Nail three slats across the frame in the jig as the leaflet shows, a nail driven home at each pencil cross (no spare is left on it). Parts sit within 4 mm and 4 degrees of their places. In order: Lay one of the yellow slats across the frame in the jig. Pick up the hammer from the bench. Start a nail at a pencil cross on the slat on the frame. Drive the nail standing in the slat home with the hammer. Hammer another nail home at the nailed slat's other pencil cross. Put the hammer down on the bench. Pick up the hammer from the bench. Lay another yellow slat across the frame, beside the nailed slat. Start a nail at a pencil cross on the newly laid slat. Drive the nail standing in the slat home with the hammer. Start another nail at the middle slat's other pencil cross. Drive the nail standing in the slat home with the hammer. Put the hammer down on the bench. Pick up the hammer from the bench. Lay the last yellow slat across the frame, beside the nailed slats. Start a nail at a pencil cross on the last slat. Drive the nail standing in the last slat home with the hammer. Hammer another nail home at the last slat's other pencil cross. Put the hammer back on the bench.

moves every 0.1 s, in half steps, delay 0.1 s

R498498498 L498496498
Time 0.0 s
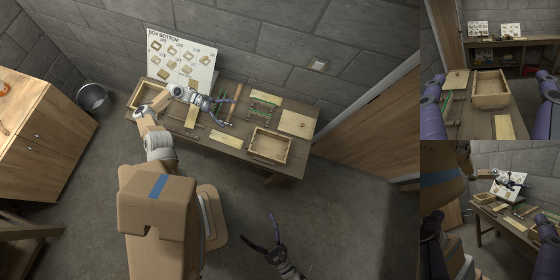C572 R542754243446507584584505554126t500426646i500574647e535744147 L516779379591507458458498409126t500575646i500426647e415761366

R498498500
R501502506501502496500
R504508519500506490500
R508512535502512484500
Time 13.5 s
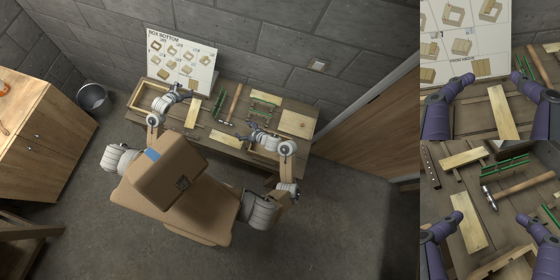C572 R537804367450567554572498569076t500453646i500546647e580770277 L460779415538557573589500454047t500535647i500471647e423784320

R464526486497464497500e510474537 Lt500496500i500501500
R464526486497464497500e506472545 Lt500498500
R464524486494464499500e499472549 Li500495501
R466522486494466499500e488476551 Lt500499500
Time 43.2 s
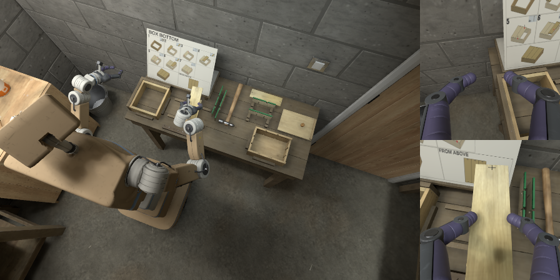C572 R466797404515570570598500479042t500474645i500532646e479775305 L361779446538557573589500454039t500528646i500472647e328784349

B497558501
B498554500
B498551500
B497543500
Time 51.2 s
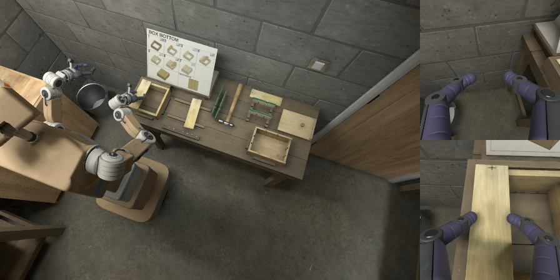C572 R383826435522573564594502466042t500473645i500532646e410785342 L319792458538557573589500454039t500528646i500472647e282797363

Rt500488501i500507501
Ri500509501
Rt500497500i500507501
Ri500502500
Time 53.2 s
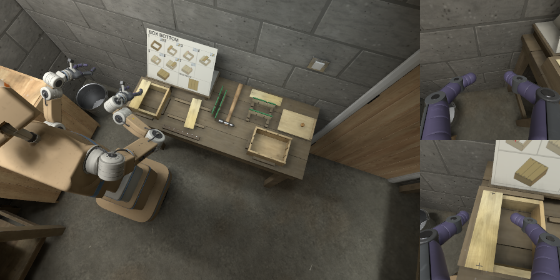C572 R383802429516564575598500479060t500462646i500538647e423780342 L319792458538557573589500454039t500528646i500472647e282797363

R507496495
R539490490502500500500
R574484482504500499500
R589482477506500499500
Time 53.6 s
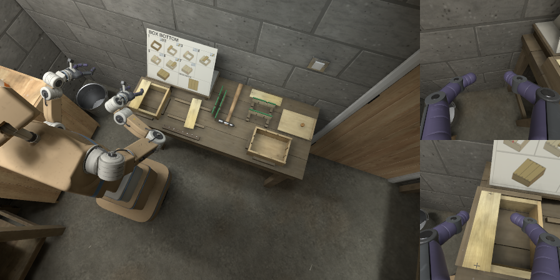C572 R387801428516564575598500479059t500462646i500538647e425781340 L319792458538557573589500454039t500528646i500472647e282797363

R591482478506498499500
R591480478507500497500
R589478479507500497500
R590476482509500498500e401548451
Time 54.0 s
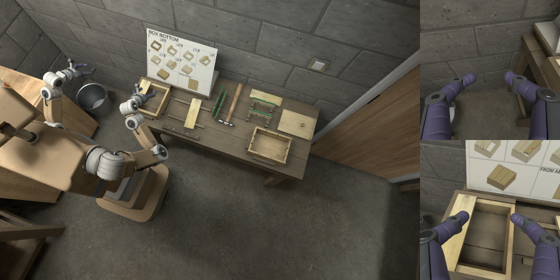C572 R406797423515561578598501480059t500462646i500538647e425791324 L319792458538557573589500454039t500528646i500472647e282797363

R586484481507502497500
R559492485
hold
hold
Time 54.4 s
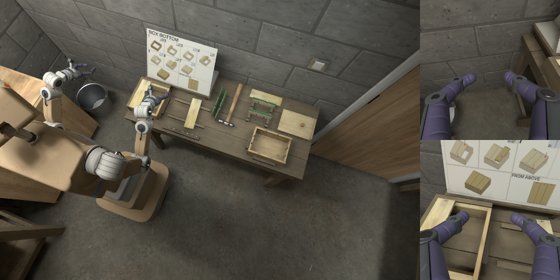C572 R423794420515558580598501481059t500462646i500538647e402798318 L319792458538557573589500454039t500528646i500472647e282797363

hold
R500494498
R500490498 L498490498
R498480498e487482503 L498480498e500482502
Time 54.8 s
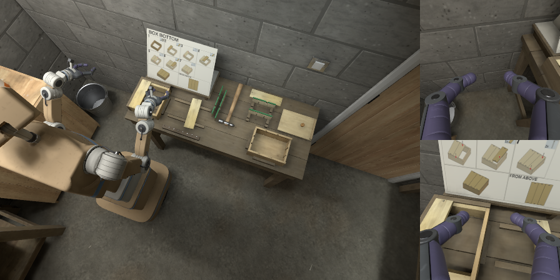C572 R424794420516557580598500480059t500462646i500538647e403798318 L319792458538557573589500454039t500528646i500472647e282797363

R498466498e483466502 L498466498e495466503
R498454498e487456503 L498456498e497456503
R500448498e492456508 L498448498e505456505
R500446498e496456509 L500446498e509456506
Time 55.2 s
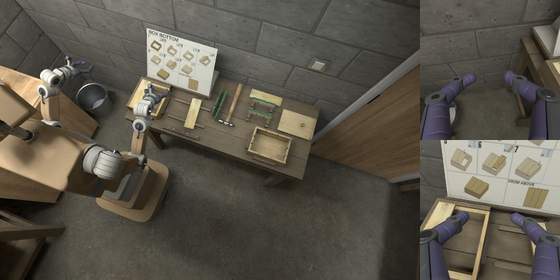C572 R423788420516557580598500480059t500462646i500538647e399792318 L319785458538557573589500454039t500528646i500472647e282791363

R500450498e499456506 L500450498e505456505
R498458498e498458502 L498458498e500460502
R498456498e497458503 L498456498e497458503
R498456498e497458503 L498456498e497458503
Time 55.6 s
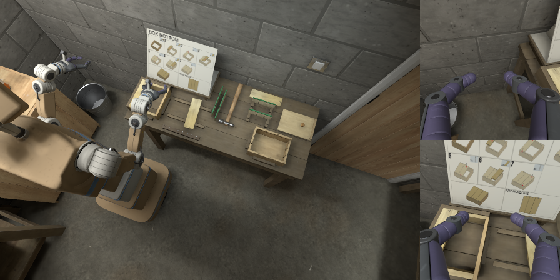C572 R423776420516557580598500480059t500462646i500538647e398780320 L319774458538557573589500454039t500528646i500472647e283779363

R500460498e496458501 L498460498e496460501
R498460498e496458501 L498460498e498460502
R498454498e497458505 L498454498e499458504
R498454498e497456505 L498454498e499458504
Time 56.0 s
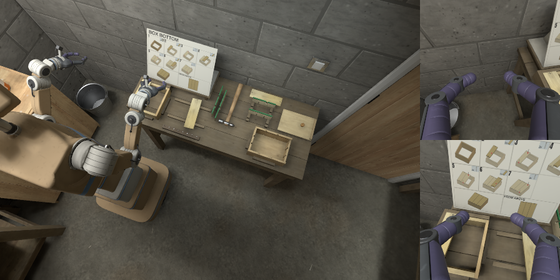C572 R424769420516557580598500480059t500462646i500538647e397774320 L319766458538557573589500454039t500528646i500472647e283772363

R500456498e495456503 L500456498e500458502
R500458498e495456503 L498456498e500458502
R501458496e495458505 L498456498e497458503
R499460496e491458504 L498460498e495460503
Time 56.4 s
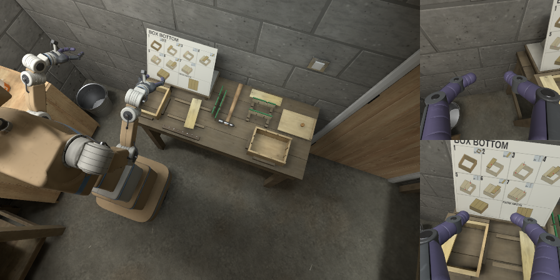C572 R424759420516557580598500480059t500462646i500538647e396764320 L319757458538557573589500454039t500528646i500472647e283763363

R498466498e483456502 L500466498e490462500
R498480498e481468504 L498480498e488472499
Re488484506
R498496498
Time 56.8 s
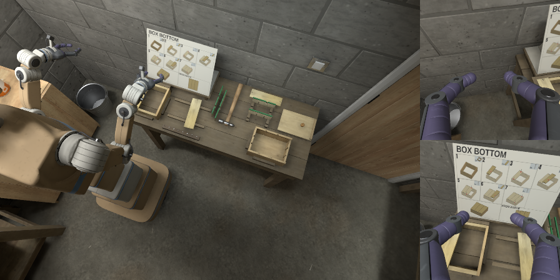C572 R424753420516557580598500480059t500462646i500538647e392756320 L319750458538557573589500454039t500528646i500472647e282755363

hold
hold
hold
hold
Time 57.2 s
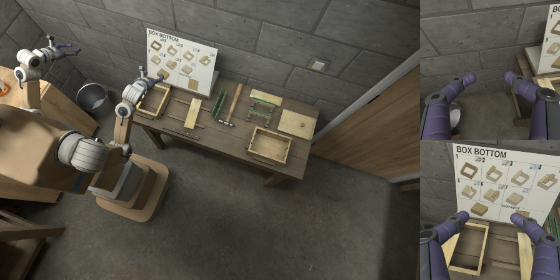C572 R424753420516557580598500480059t500462646i500538647e392756320 L319750459538557573589500454039t500528646i500472647e282755363

Re508500500
Re517502496
hold
hold
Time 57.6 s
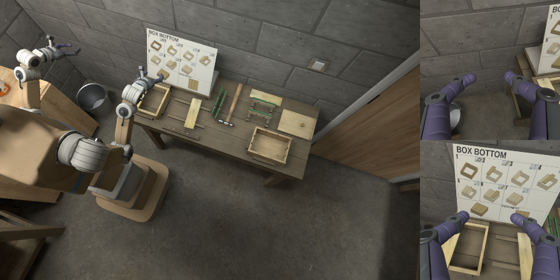C572 R424753420516557580598500480059t500462646i500538647e395756319 L319750459538557573589500454039t500528646i500472647e282755363

hold
hold
B500499499
B502496498
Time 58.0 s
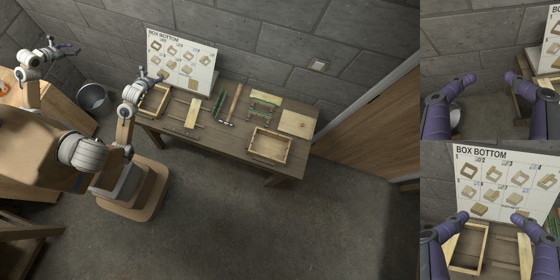C572 R423753420516557580598500480059t500462646i500538647e394756319 L319750458538557573589500454039t500528646i500472647e282755363

L501496496 B504491495
B506485492
B508479489
B510474487
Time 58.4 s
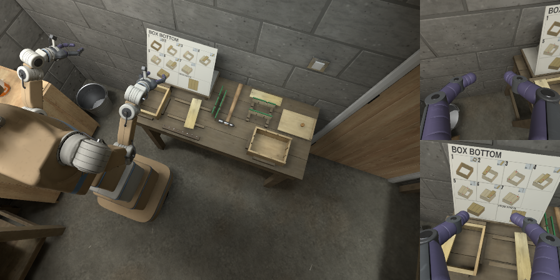C572 R428752419518557580598500478059t500462646i500538647e398756319 L324750459539557572588500453039t500528646i500472647e286755364

B512470484
B514464481
B516460479
B517456477
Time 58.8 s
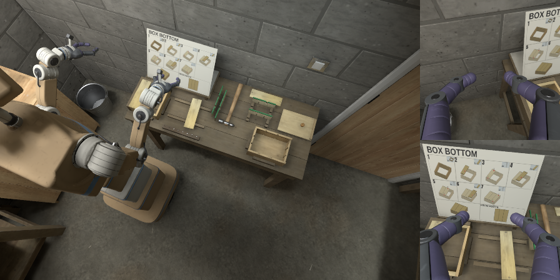C572 R447753414521557579597500474059t500462646i500538647e412756316 L345750459542557570586500449039t500528646i500472647e302755366

B519452475
B520447473
B521445471
B522442469
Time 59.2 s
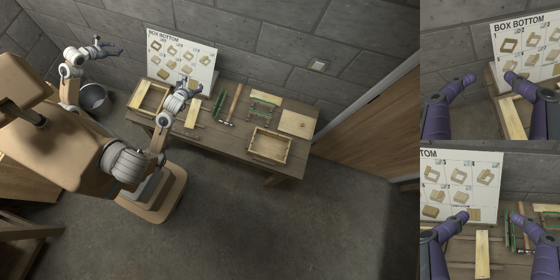C572 R481753404528557577594500466059t500462646i500538647e441756308 L383750457548557566581500442039t500528646i500472647e336755369

B523439468
B525435466
B525434466
B525432465
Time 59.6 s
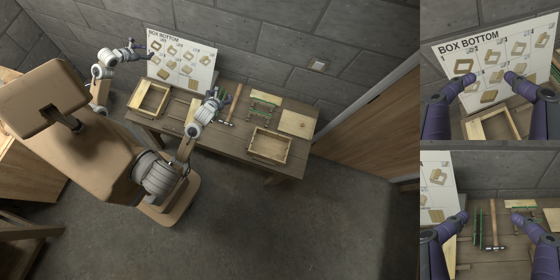C572 R518753388535557574590500456059t500462646i500538647e469756297 L426750451554557561575500434039t500528646i500472647e371755368

B526431464
B526430463
B525432464
B525432464
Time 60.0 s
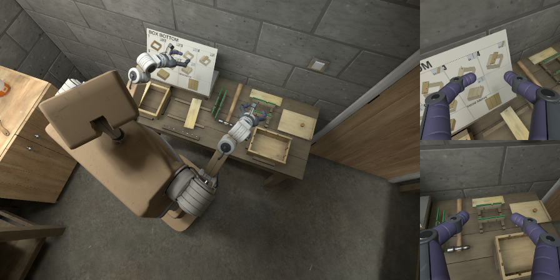C572 R552753370542557570585500448059t500462646i500538647e491756285 L467750441560557556568500427039t500528646i500472647e399755364

B526432465
B526432465
B525433465
B524436466
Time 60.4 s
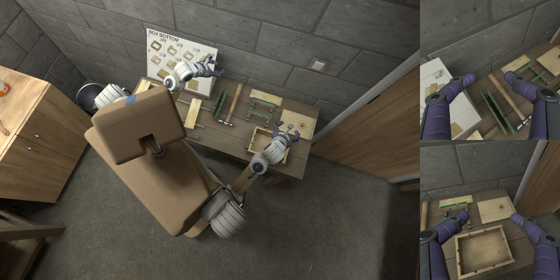C572 R588753346550557565579500439059t500462646i500538647e518756268 L510750426566557549560500420039t500528646i500472647e435755356

B523438467
B522441469
B521444471
B520449474
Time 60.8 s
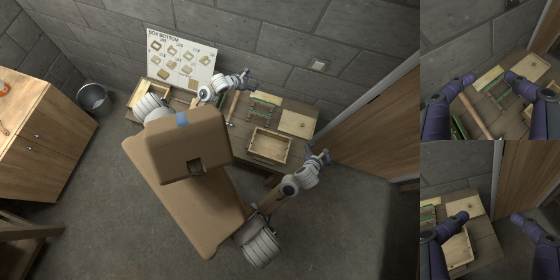C572 R619753319556557560573500432059t500462646i500538647e541756249 L550750407570557542552500414039t500528646i500472647e468755345

B518453475
B517456477
B516460479
B514465481
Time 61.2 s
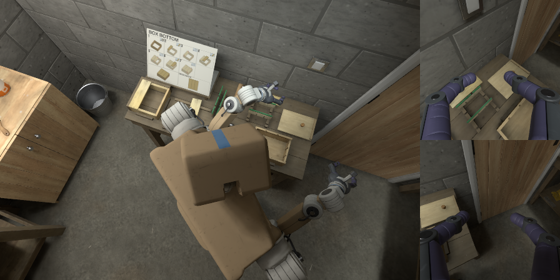C572 R641753297560557556568500426059t500462646i500538647e558756233 L579750390573557537545500411039t500528646i500472647e492755335

B512470484
B510474487
B508480490
B506485492
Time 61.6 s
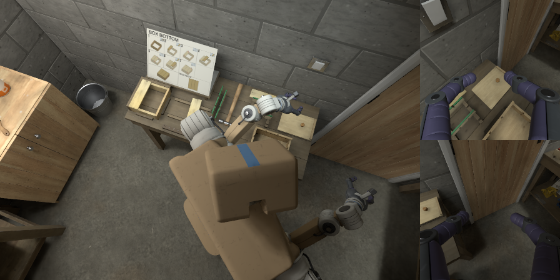C572 R654753282563557552564501423059t500462646i500538647e568756222 L597750378575557533541500409039t500528646i500472647e508755327

B504491495
hold
hold
hold
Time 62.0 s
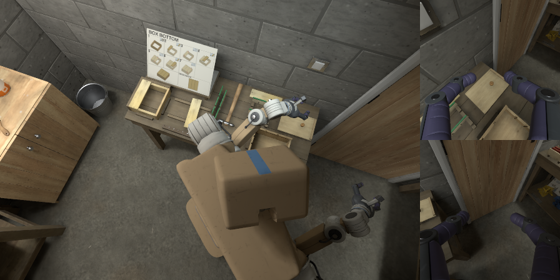C572 R658753277564557551562501422059t500462646i500538647e572756219 L603750373575557532539500408039t500528646i500472647e513755324

hold
hold
hold
L498498500
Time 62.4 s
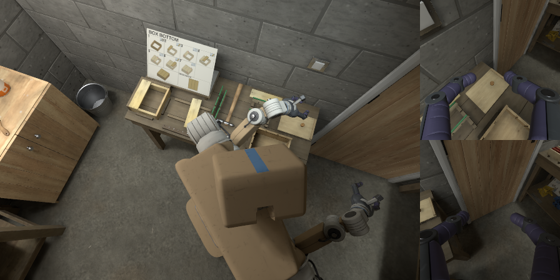C572 R658753278564557551562500422059t500462646i500538647e571756219 L602750374576557532539500408039t500528646i500472647e512755324

L493504503503502505500
L487516511510506510500
L482528523514510518500
L474542531518514527500
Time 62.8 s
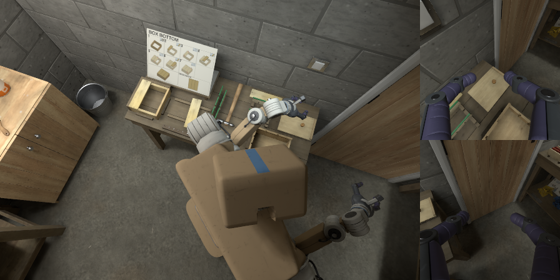C572 R658753277564557551562500422059t500462646i500538647e571756219 L601752375574559532537505407039t500528646i500472647e512756325

L464554539525520534500e496500516
L453564545529528542500e494500515
L444572549528534547500e493500521
L433578552529540554500e492498527
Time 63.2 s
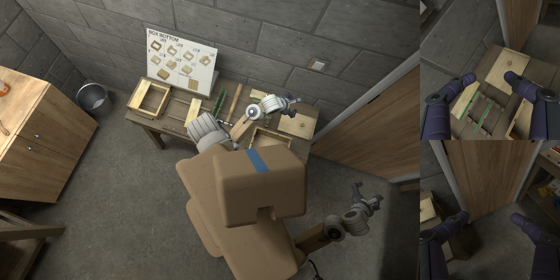C572 R658753278564557551562500422059t500462646i500538647e571756219 L592767385561572533514531406039t500528646i500472647e511756329

L422582552526548557500e491500529
L413582550522554558500e491498531
L404580544516560557500
L399576538510564556500
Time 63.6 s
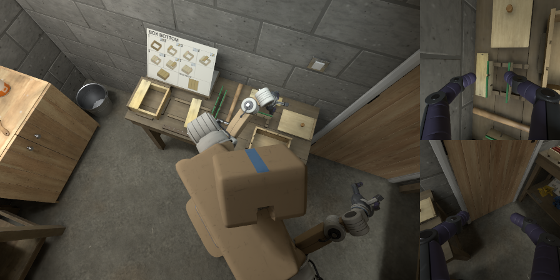C572 R658753278564557551562500422059t500462646i500538647e571756219 L577783395542586529471543415039t500528646i500472647e510756332

L397570530504568552500e486498534
L397564521498570547500e485498529
L397558511491572541500e486496527
L405548505488570534500
